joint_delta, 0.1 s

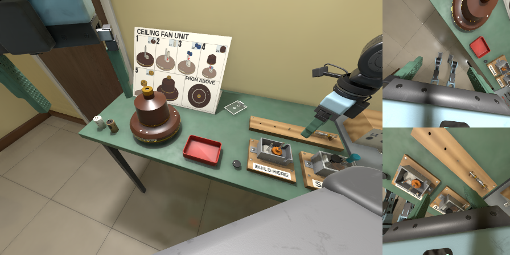R joints 10 85 34 122 93 -104 13, 364 -463 121, 0 1 -100, 28 -96 -1, 83. L joints 152 25 -87 98 -58 101 -102, 425 76 310, 0 0 -100, 0 -100 0, 110. Torso joints 363. Base. Camera 204 -24 441, 63 -20 -75, -30 -95 0

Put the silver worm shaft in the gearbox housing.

R456466550432452479599527 L501500500499500501500500 B500500500
